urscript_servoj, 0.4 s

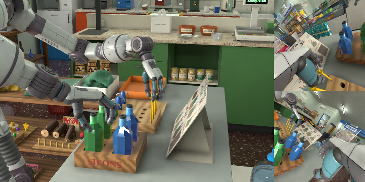R joints 41 105 -64 129 2 -9 83, 481 -446 255, 30 10 -95, 89 32 32, 49, tips 22 23 153, 30 93 154, 6 93 154. L joints 59 29 -50 93 63 -69 -15, 713 22 187, 0 0 -100, -50 87 0, 30, tips 22 -33 153, 34 -83 155, 9 -84 154. Torso joints 554. Camera 538 -1571 743, 6 95 -32, 100 -6 1
servoj([0.7210, 1.8311, -1.1153, 2.2505, 0.0428, -0.1644, 1.4489]) # right
rq_move(149) # right
set_thumb([0.022, 0.023, 0.153]) # right
set_index([0.030, 0.093, 0.154]) # right
set_middle([0.006, 0.093, 0.154]) # right
servoj([1.0211, 0.5142, -0.8769, 1.6247, 1.1017, -1.2025, -0.2566]) # left
rq_move(191) # left
set_thumb([0.022, -0.033, 0.153]) # left
set_index([0.034, -0.083, 0.155]) # left
set_middle([0.009, -0.084, 0.154]) # left
set_torso([0.554])

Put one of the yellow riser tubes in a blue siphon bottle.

servoj([0.7196, 1.8305, -1.1145, 2.2498, 0.0433, -0.1643, 1.4483]) # right
servoj([1.0162, 0.5134, -0.8784, 1.6206, 1.0990, -1.1958, -0.2605]) # left
set_thumb([0.021, -0.033, 0.153]) # left
